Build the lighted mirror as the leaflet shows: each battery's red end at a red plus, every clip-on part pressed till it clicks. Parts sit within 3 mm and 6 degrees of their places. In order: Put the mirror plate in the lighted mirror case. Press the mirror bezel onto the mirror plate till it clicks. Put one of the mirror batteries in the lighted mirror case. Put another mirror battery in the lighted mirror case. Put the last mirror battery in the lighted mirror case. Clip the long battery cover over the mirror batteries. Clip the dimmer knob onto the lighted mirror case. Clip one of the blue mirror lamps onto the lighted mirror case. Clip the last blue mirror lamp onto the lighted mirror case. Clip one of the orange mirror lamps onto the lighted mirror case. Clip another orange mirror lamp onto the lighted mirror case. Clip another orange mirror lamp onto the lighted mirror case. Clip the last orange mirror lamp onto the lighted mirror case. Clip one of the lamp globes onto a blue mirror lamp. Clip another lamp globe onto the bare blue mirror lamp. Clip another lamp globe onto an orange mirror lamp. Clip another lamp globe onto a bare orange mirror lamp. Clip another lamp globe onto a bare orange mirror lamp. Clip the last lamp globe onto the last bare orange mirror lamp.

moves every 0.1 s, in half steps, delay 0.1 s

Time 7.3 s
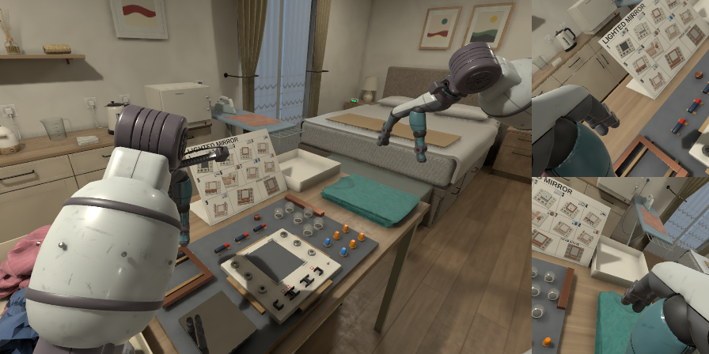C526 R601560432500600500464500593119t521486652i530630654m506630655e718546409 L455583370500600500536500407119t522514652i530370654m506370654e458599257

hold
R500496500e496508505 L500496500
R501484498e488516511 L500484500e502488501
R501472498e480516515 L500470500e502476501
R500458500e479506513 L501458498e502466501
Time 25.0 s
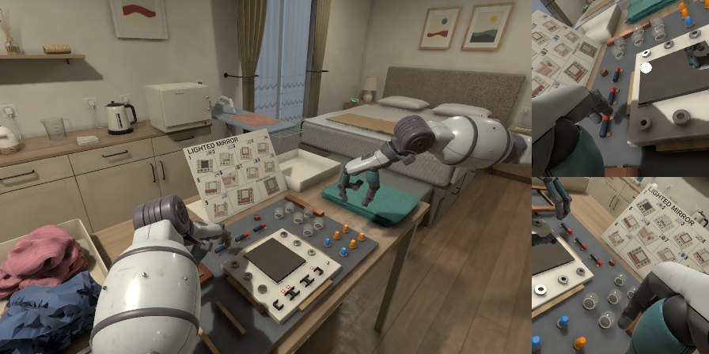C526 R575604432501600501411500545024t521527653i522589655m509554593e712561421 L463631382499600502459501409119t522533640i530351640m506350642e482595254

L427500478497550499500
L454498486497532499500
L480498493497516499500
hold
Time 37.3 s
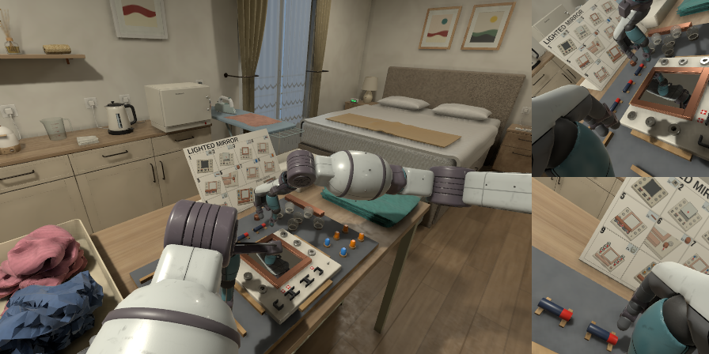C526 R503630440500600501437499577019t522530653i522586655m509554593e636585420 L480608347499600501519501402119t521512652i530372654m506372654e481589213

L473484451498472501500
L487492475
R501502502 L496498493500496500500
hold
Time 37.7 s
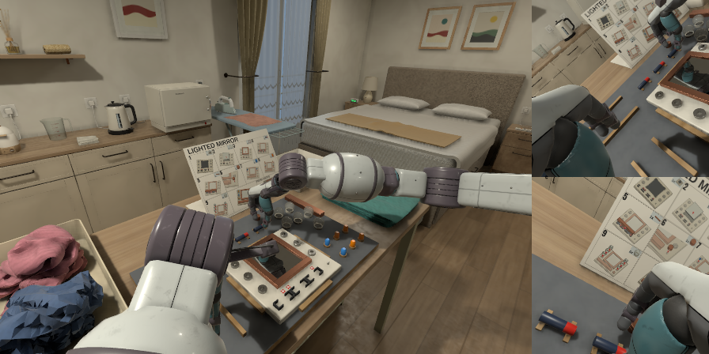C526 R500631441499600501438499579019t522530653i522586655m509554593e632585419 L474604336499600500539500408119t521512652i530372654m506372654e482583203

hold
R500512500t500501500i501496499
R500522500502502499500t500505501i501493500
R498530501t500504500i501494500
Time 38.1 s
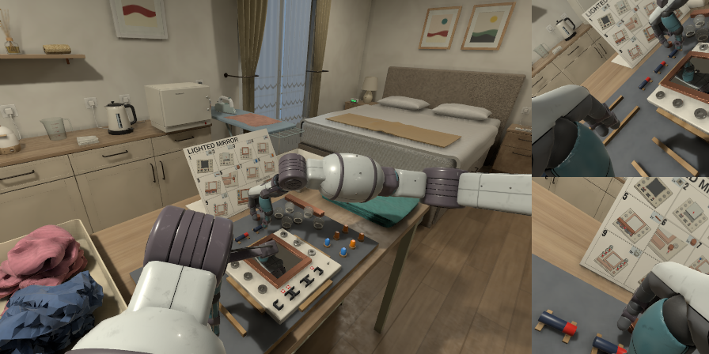C526 R500632441499600502438498579019t522531653i522586655m509554593e632586419 L474604336499600500540501408119t521512652i530372654m506372654e482583203

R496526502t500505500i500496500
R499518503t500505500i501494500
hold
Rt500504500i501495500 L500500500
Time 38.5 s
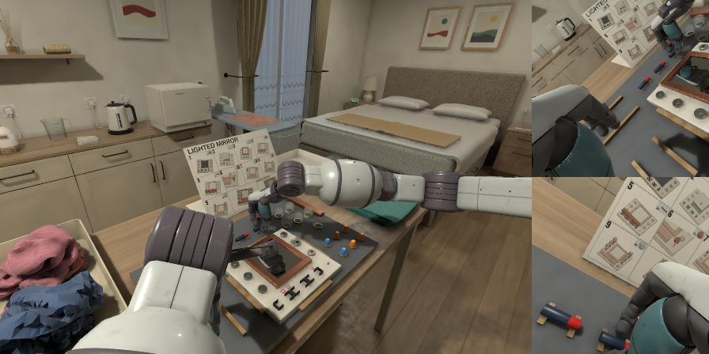C526 R499637441500600502439498579010t522536653i523579655m508554593e632588418 L474604336499600500540501408119t521512652i530372654m506372654e482583203

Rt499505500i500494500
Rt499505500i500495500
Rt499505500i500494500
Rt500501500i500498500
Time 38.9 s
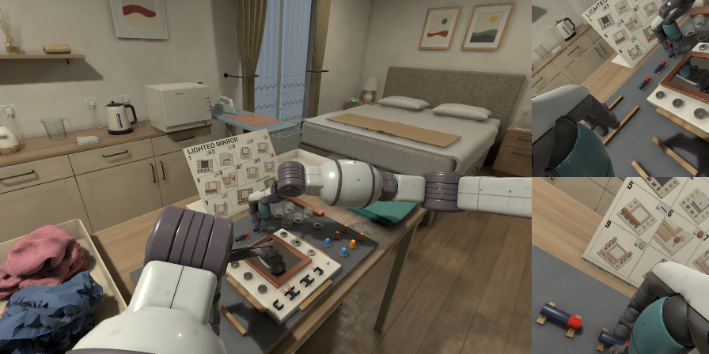C526 R499637441500600502439498579002t521541654i524572655m508554593e632588418 L474604336499600500540501408119t521512652i530372654m506372654e482583203

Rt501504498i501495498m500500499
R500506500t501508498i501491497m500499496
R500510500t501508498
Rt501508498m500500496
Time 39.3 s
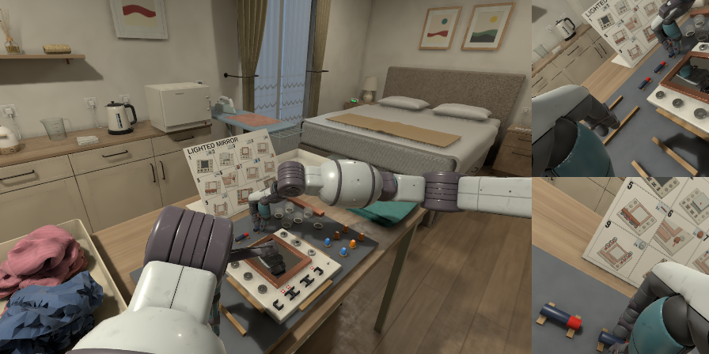C526 R499637441500600502439498579000t521542653i524571655m508554592e632588418 L474604336499600500540501408119t521512652i530372654m506372654e482583203

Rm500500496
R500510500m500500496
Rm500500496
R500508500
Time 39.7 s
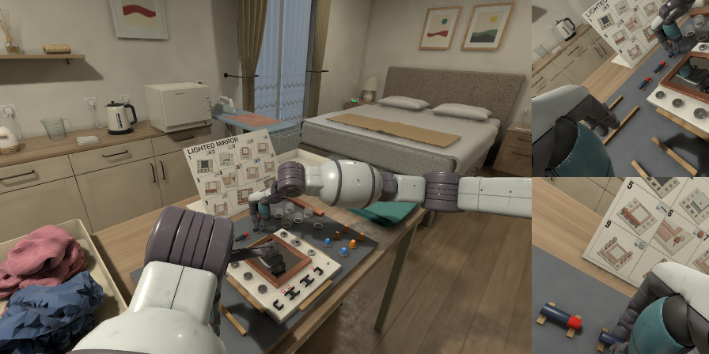C526 R499637441499600502439498579000t521543653i524571655m509554586e632588418 L474604336499600500540501408119t521512652i530372654m506372654e482583203

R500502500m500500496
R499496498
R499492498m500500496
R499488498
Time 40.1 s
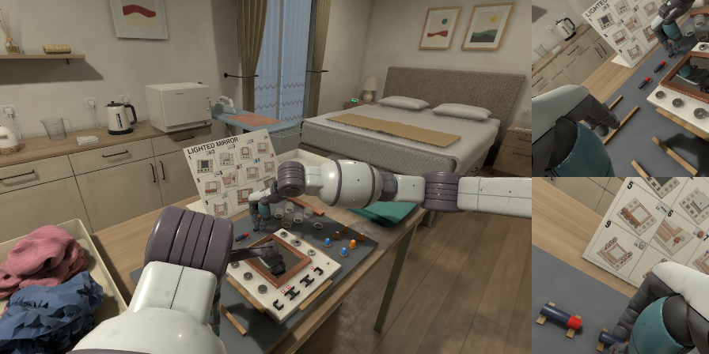C526 R499637441500600502439498579000t521543653i524571655m509554582e632588418 L474604336499600500540501408119t521512652i530372654m506372654e482583203

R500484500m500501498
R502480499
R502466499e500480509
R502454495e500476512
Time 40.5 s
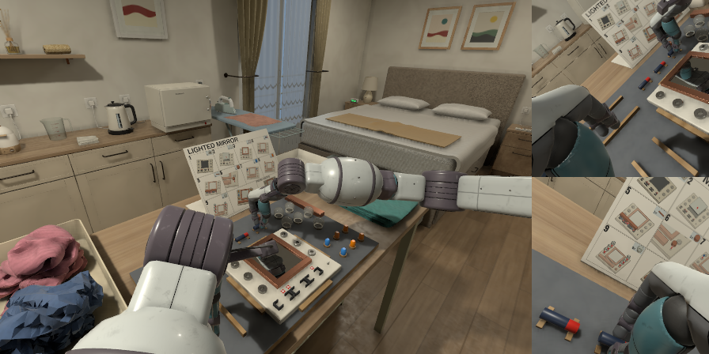C526 R499635441500600502439498579000t521543653i524571655m509554579e631587418 L474604336499600500540501408119t521512652i530372654m506372654e482583203

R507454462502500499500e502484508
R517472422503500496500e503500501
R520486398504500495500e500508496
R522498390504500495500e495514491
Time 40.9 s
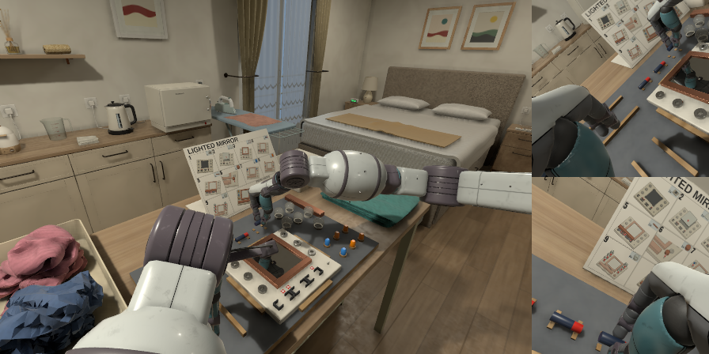C526 R500626436500600503439498579000t521543653i524571655m509555579e632584420 L474604336499600500540501408119t521512652i530372654m506372654e482583203

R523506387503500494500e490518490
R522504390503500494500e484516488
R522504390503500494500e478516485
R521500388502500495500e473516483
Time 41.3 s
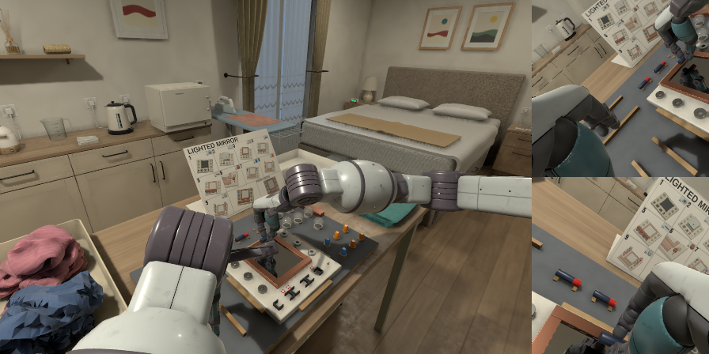C526 R506626411503600507439496579000t521543653i524571655m509555579e631588418 L474604336499600500540501408119t521512652i530372654m506372654e482583203

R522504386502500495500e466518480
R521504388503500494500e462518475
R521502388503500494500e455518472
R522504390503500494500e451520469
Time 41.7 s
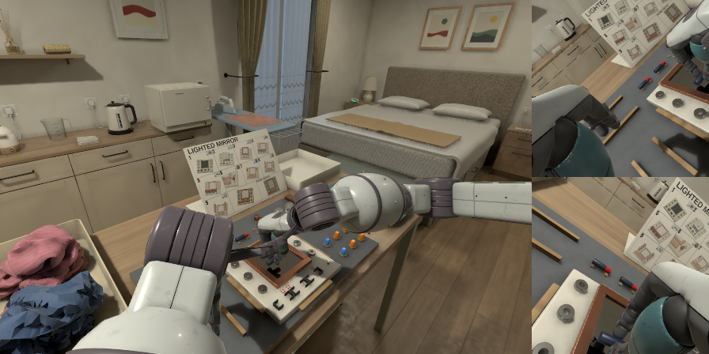C526 R510626388505599509439496579000t521543653i524571655m509555579e625591414 L474604336499600500540501408119t521512652i530372654m506372654e482583203

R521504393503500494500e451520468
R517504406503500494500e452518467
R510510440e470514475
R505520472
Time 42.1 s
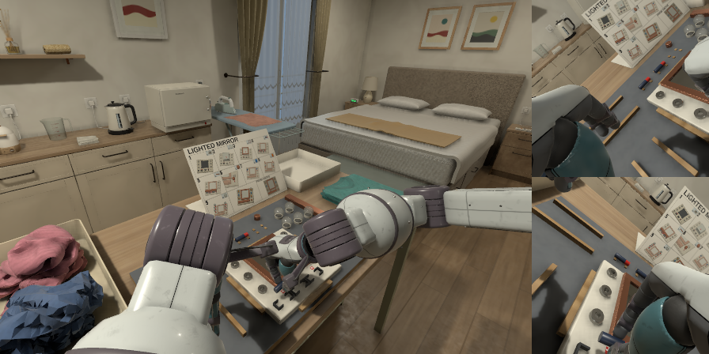C526 R515626367508599512439495579000t521543653i524571655m509555579e616595408 L474604336499600500540501408119t521512652i530372654m506372654e482583203

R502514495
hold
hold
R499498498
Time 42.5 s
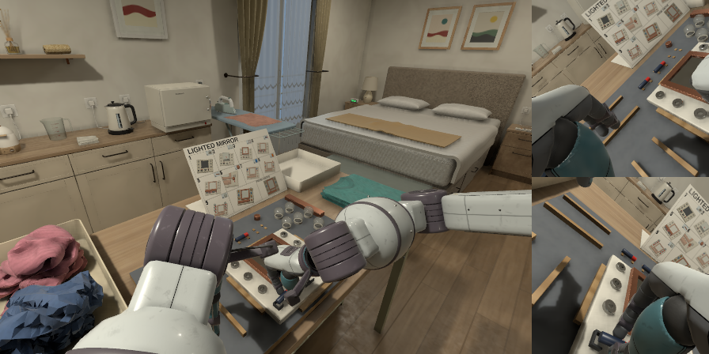C526 R516629363509599512439496579000t521543653i524571655m509555579e615597406 L474604336499600500540501408119t521512652i530372654m506372654e482583203

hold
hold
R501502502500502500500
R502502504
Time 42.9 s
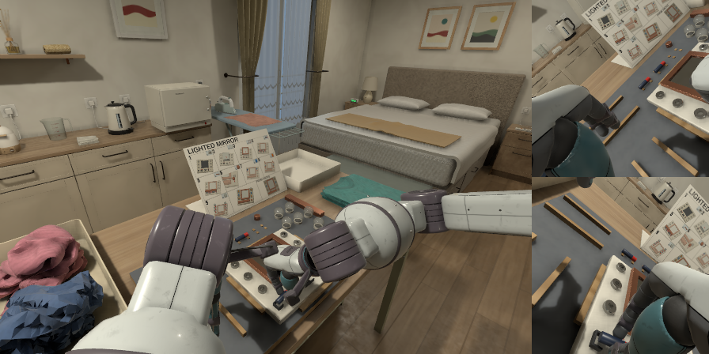C526 R515629363510599512439496579000t521543653i524571655m509555579e615597406 L474604336499600500540501408119t521512652i530372654m506372654e482583203

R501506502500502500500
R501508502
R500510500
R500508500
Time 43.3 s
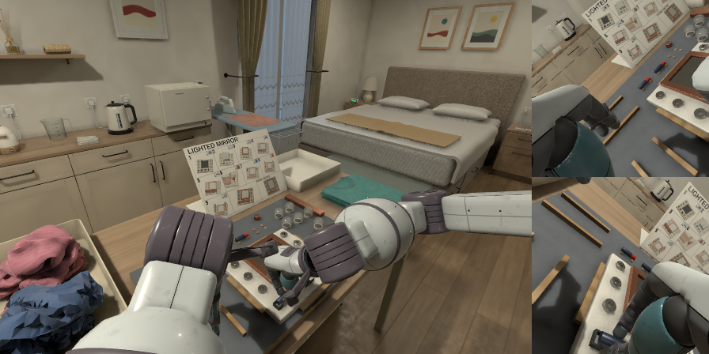C526 R516630363510599512440496580000t521543653i524571655m509555579e615598406 L474604336499600500540501408119t521512652i530372654m506372654e482583203

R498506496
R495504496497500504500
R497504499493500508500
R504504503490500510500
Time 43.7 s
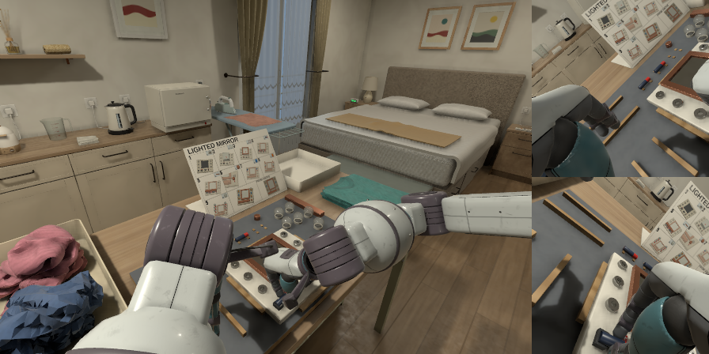C526 R515631363509599511440496580000t521543653i524571655m509555579e616599405 L474604336499600500540501408119t521512652i530372654m506372654e482583203

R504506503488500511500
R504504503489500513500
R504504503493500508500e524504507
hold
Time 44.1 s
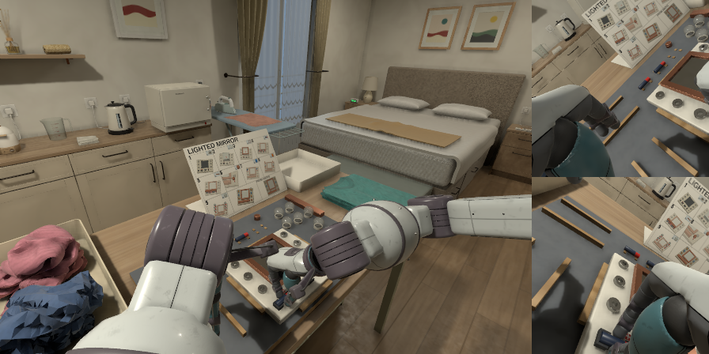C526 R515632363502600505440498580000t521543653i524571655m509555579e622602406 L474604336499600500540501408119t521512652i530372654m506372654e482583203

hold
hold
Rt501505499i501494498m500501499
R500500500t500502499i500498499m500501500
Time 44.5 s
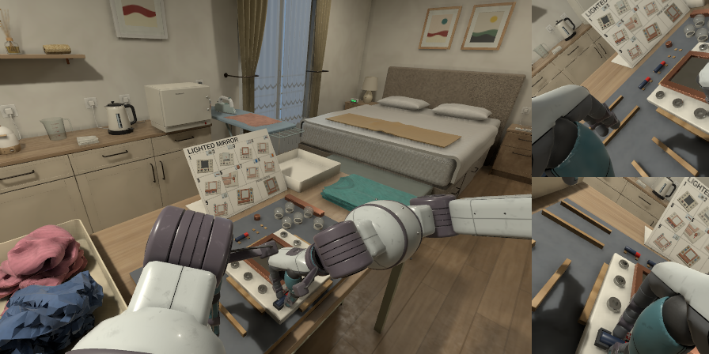C526 R516633363500600503440498580000t521543653i524571655m509555579e623602407 L474604336499600500540501408119t521512652i530372654m506372654e482583203

Rt500499500i500501500m500499500
R500496500m500499501
R500474500t500499500i500501500
R497454506t500499500i500501500
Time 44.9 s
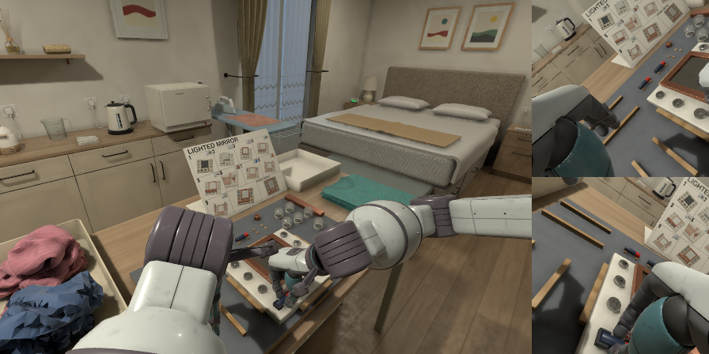C526 R516632363500600503440498580002t521541653i524572655m509555579e623602407 L474604336499600500540501408119t521512652i530372654m506372654e482583203

R482454537t500497500i499505500m500500502
R466468571t500494500i499508500m500500505e501466522
R454484596t501491500i499510500e507464526
R451496602t501490500i499510500m500500509e510472522
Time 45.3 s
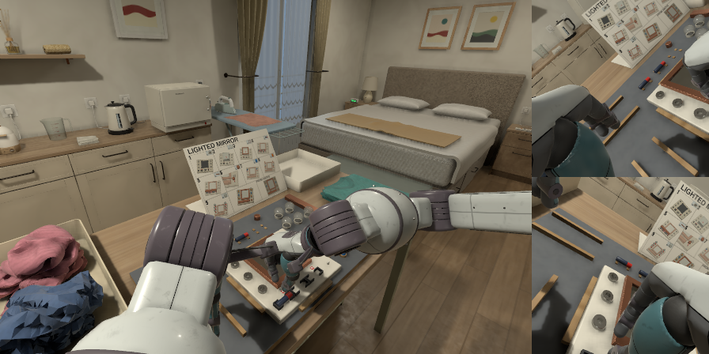C526 R512624370500600503440498580006t521539653i524576655m509555582e622597409 L474604336499600500540501408119t521512652i530372654m506372654e482583203

R450504605t500494500e509478516
R450504605t500498500m500500506e505480513
R450502605499498503500e501478511
R450502605m500500502e496480509
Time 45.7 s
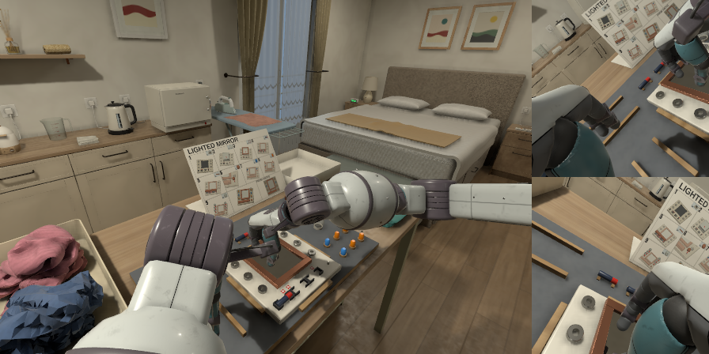C526 R502624392501600502440499580020t521530653i523586655m509554590e623591413 L474604336499600500540501408119t521512652i530372654m506372654e482583203

R450504605m500500502e489480506
R450506605e483482502
R449506603e479480500
R453512594e477484496
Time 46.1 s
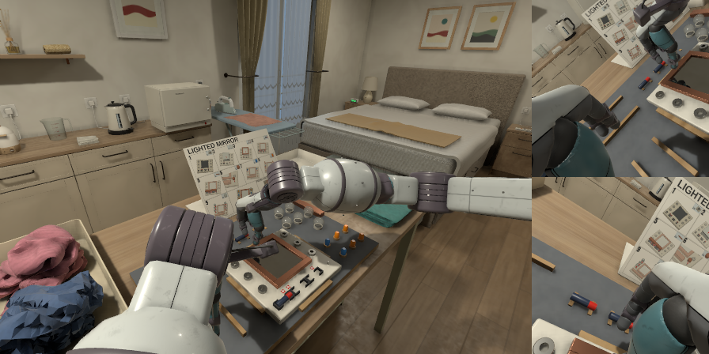C526 R491625414501600501439499579019t521530653i523586655m509554593e620586414 L474604336499600500540501408119t521512652i530372654m506372654e482583203

R470528562
R488542527
R498536505
hold
